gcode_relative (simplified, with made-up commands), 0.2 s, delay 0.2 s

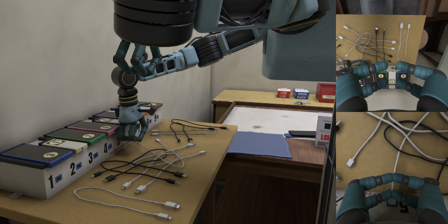R 503 -4 875, -9 -9 -99, 0 100 -9, 0, tips 19 -3 108, 19 6 109, -19 5 108, -19 -6 108. L 371 214 1118, 7 0 -100, -1 100 0, 13, tips 19 14 109, 19 -14 109, -19 -14 109, -19 15 109. Base. Camera 79 779 1199, 36 -90 -24, -93 -37 -1

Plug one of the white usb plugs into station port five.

T1 G91 G1 X-2.5 Y-0.2 Z-1.1 A0.0 B0.0 C0.0 S19.8
T1 M100 (thumb) 0.0 -20.6 7.0
T1 M100 (index) 0.0 26.9 10.8
T1 M100 (middle) 0.0 25.1 10.0
T1 M100 (ring) 0.0 -25.0 10.0
T2 G91 G1 X0.7 Y0.1 Z-0.2 A0.0 B0.0 C0.0 S12.3
